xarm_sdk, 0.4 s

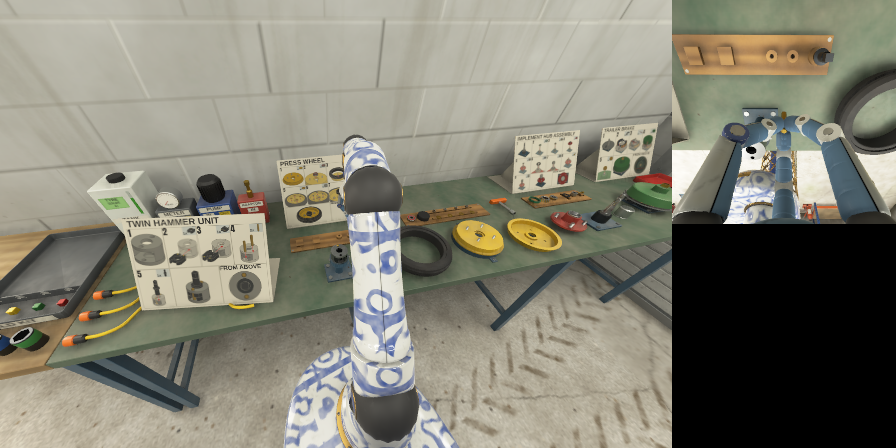R 549 -218 1044, 1 0 -100, -70 -72 -1, 3, tips 0 -9 146, 7 4 146, -10 6 146. Base. Camera 15 113 1557, 67 -34 -66, -45 -89 0
arm.set_servo_cartesian([548.9, -217.8, 1043.7, -179.7, -0.5, -44.1])
arm.set_gripper_position(18)
arm.move_thumb(0.0, -8.5, 145.9)
arm.move_index(7.5, 4.0, 146.0)
arm.move_middle(-10.1, 5.5, 145.7)
base.move(0.0, 0.0, 0.0)

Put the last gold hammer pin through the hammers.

arm.set_servo_cartesian([470.1, -175.1, 1050.5, -179.9, 0.0, -44.2])
arm.set_gripper_position(0)
arm.move_thumb(0.0, -2.2, 142.7)
arm.move_index(-1.9, -0.8, 140.8)
arm.move_middle(0.0, -0.4, 139.7)
base.move(-0.2, 0.0, 0.0)
